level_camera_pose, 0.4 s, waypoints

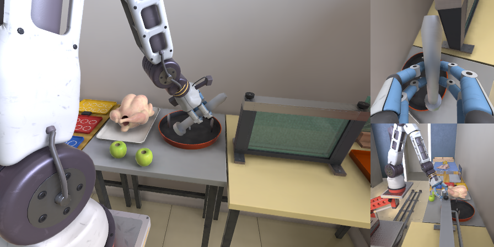R 67 351 620, 49 74 47, 28 38 -88, 22, tips 19 -18 146, 18 20 146, -18 19 146, -18 -18 145. Base. Camera 520, 1 55 84, 100 -3 0
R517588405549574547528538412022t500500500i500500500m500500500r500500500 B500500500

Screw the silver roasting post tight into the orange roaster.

R515582417569547556553520418007t500533482i500454470m500454470r500545471
